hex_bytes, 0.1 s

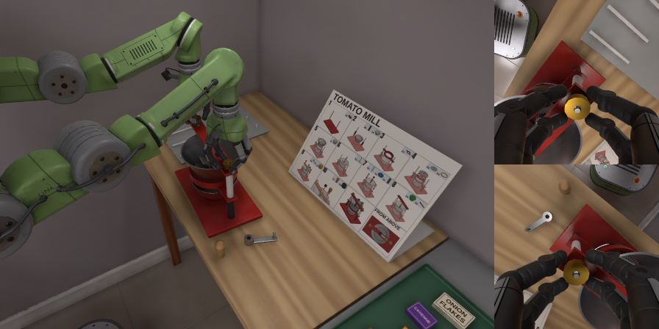R -50 576 675, -1 100 0, -93 -1 37, 20, tips 18 -18 147, 18 18 146, -18 18 147, -18 -18 147. L -153 575 881, 0 100 0, 40 0 92, 21, tips 18 18 146, 18 -19 147, -18 -18 147, -18 18 147. Base. Camera 794, 0 65 76, 100 0 0

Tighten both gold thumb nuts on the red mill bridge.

7FB7F5803819801569D708008008008008008008008008008008008008018048057F87FC574D5F800800800800800800800800800800800800800800800
